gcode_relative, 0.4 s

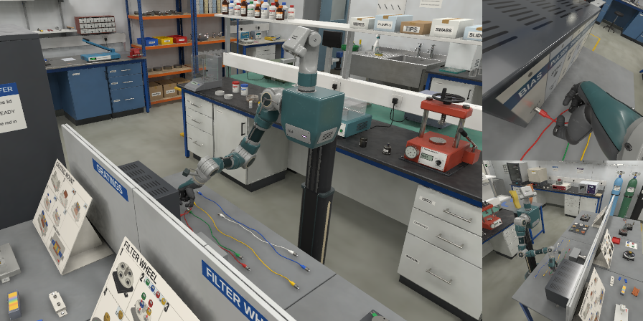R 503 -252 71, 31 19 -93, 15 -98 -15, 12, tips 18 28 106, 18 66 107, 7 43 74, -10 41 66, -21 39 58. Base. Camera 1210 961 946, -59 -69 -42, -77 64 1

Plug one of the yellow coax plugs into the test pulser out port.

G91 G1 X-50.5 Y-47.0 Z-2.1 A-8.0 B15.7 C39.4 S11.6
